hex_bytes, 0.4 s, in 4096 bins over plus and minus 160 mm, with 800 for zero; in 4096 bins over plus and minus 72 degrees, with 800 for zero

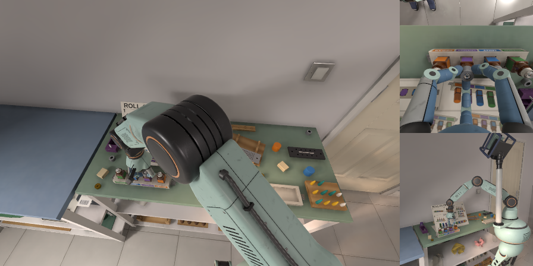R -226 677 327, 0 100 -2, -81 1 59, 19, tips 0 -16 145, 16 9 144, -16 8 144. Base. Camera 1563, 0 78 62, 100 0 0

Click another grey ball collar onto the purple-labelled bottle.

7FA7FA7DA800800800F7B80080080080E7FF810800800800800800800
